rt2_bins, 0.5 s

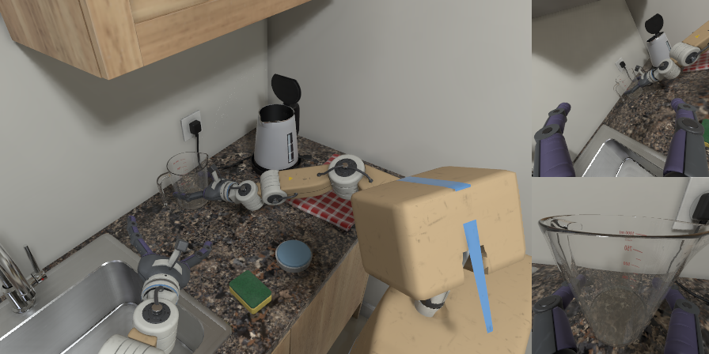R 771 -160 73, 97 9 -24, 9 -100 0, 101, tips 0 -61 146, 0 57 147. L 501 116 258, 69 -70 -17, -68 -55 -49, 126, tips 0 81 142, 0 -81 143. Camera 13 416 829, 49 -61 -62, -79 -61 -1

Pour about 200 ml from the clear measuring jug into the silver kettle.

0 128 128 122 128 128 128 81 128 128 128 128 128 128 128 128 128 128 128 128 0 128 128 128 128 128 128
